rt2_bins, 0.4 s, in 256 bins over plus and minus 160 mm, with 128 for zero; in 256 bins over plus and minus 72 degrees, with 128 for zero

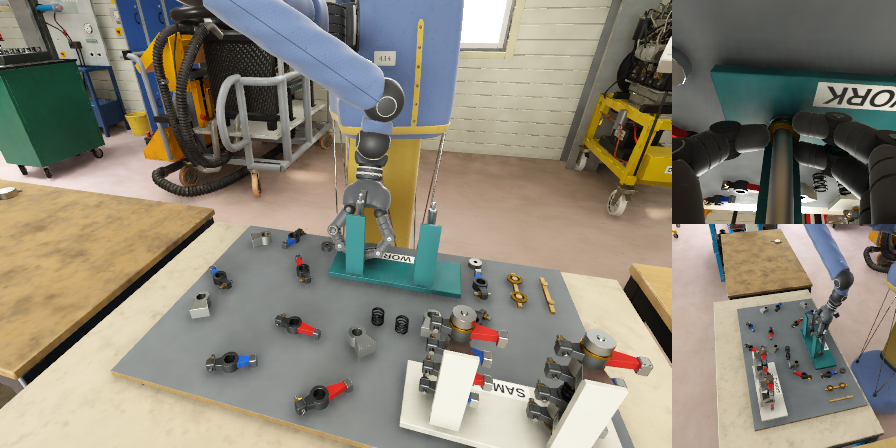R 675 -158 43, 42 -12 -90, 29 96 0, 20, tips 0 -24 159, 15 16 160, -15 20 161. Base. Camera 1341 -215 525, -86 0 -51, 1 100 -1

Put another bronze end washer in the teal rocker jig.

0 127 128 125 128 128 128 247 128 128 128 128 128 128 128 128 128 128 128 128
